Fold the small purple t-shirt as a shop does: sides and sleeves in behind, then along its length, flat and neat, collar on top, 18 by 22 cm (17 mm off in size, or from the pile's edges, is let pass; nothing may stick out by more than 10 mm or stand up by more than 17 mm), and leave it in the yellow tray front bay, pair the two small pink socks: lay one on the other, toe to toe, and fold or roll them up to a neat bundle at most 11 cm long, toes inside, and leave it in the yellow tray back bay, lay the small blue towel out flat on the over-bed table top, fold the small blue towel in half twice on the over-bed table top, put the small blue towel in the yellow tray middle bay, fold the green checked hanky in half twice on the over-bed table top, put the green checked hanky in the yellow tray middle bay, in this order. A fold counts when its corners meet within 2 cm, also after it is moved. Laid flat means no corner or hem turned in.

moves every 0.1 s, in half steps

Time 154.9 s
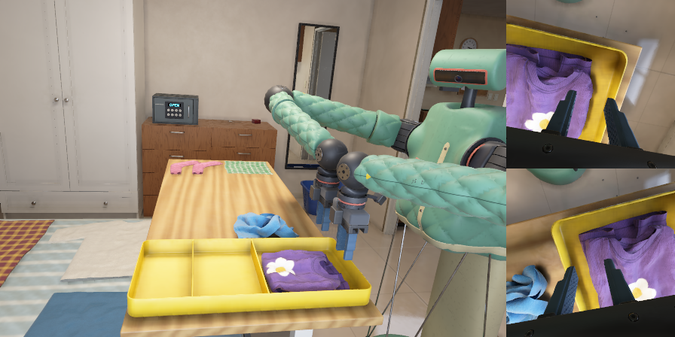C516 R555608484500600500516500401036e527528604 L561608445501600500515499401038e637536346

R496496502 L502500504
R490498499 L505502507
R480500499500500498500 L505506511
R469502496500500496500 L506510515
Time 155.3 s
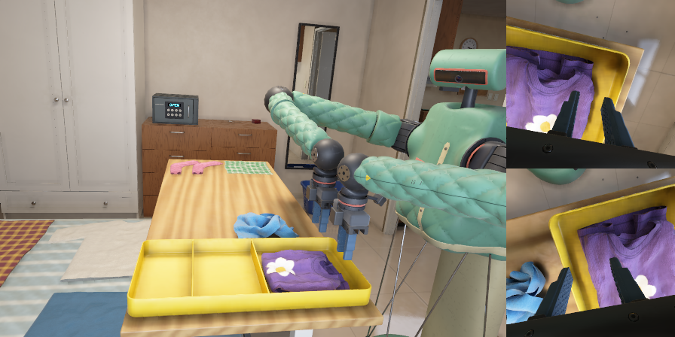C516 R552609483501600500516500401050e527529604 L562610446501600500515500401030e636536346

R455506492501500494500 L505514522
R446508487501500494500 L502518530
R443510483501500494500 L500518532
R445510483501500494500 L498516534
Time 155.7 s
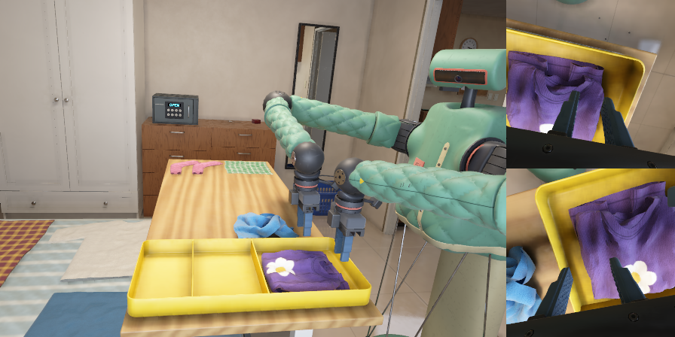C516 R540611480507600501516500401050e526533603 L562614452501600499516499401030e630537348

R449510478501500492500e495524472 L498518532
R450512474501500492500 L498518531
R454514468501500492500 L498520529e462498517
R457514465501500490500 L496522529498500500500e456502520
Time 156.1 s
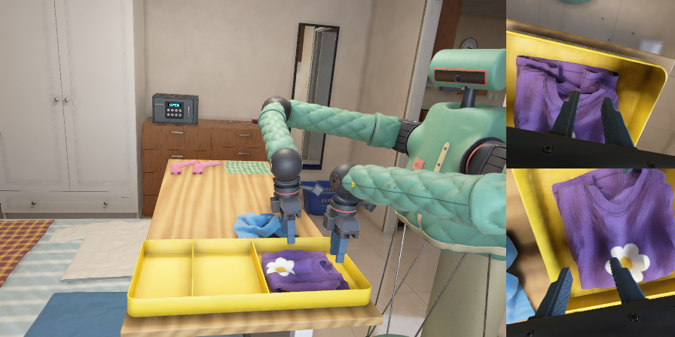C516 R529615473514599503516500401050e525538598 L561619458501600499516499401030e622536352

R461516461501500490500 L491522527e456506520
R466520458501500492500 L491522523496500500500
R476526455499500494500 L493526521
R484530456500500496500 L494528517496500500500
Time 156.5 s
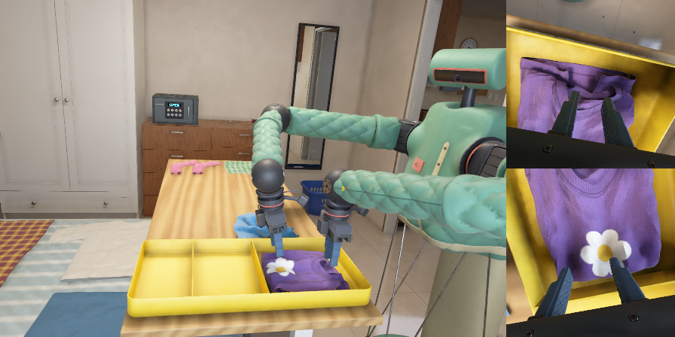C516 R522620464520598503516500401050e524544587 L559625462501600497515497401030e614537356

R496540464 L496530513
R500546472 L497530508
R502544486 L499524504
R503538496 L502520504498500500500
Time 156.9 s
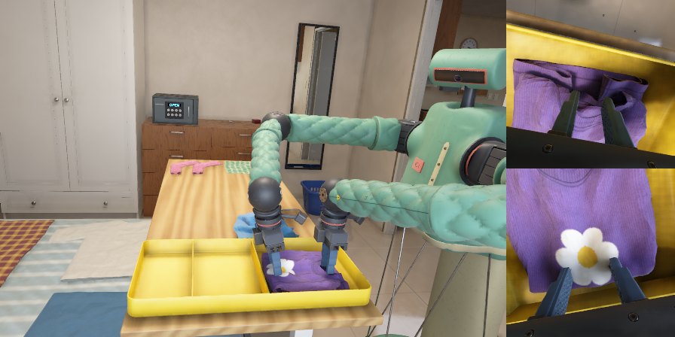C516 R521630458521598503516500401050e524551580 L558632463501600496515496401030e610540358

R502524502 L502512504
R502514504 L500506504
R500506504
L502500502
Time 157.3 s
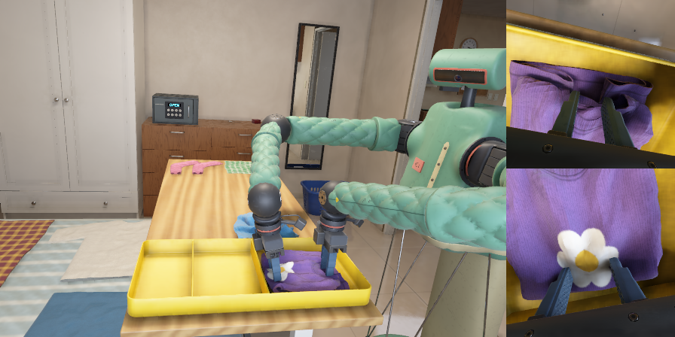C516 R521633458521598503516500401050e524553580 L558633464501600495515495401030e608541358

hold
R502498502
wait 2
R502500502 L502500502
L502502502
R500502504 L502504502
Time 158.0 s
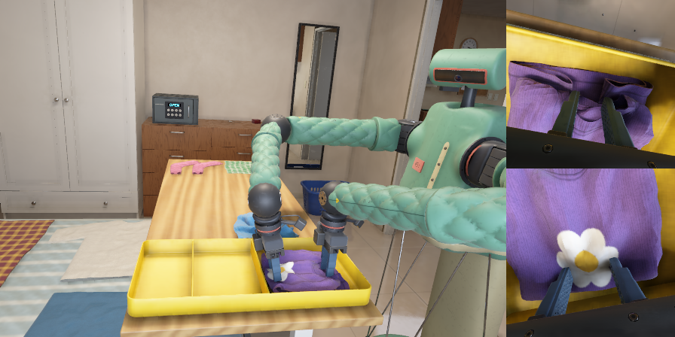C516 R521633458521598503516500401050e524553580 L558634464501600495515495401030e609542358

R500502504
hold
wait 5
L504500503
L506500503e496498502
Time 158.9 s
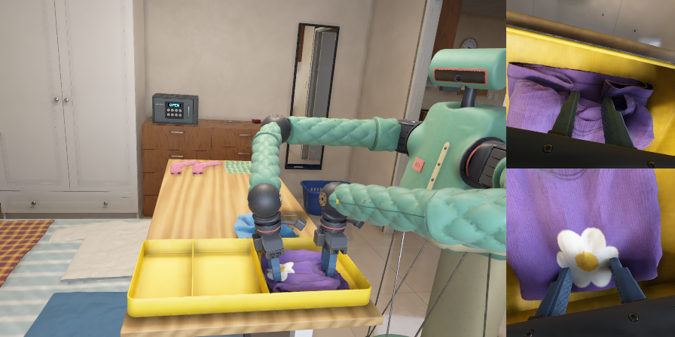C516 R521634458521598503516499401050e524553580 L558634464501600495515495401030e608542358

L508498503
L510498503
L513498504
L515498504
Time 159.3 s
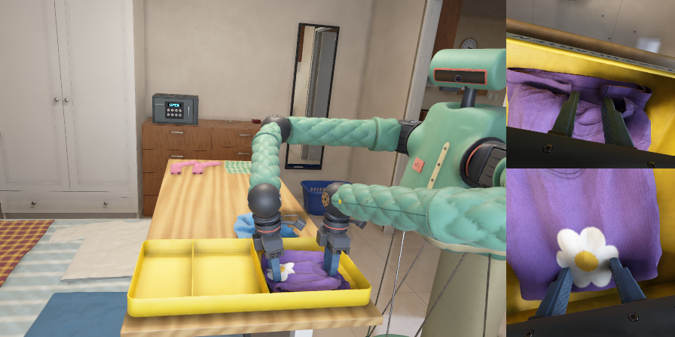C516 R521634458521598503516499401050e524554580 L560634464501600495515495401030e609541358

L513498504
L513498504
L513498504
L513498504
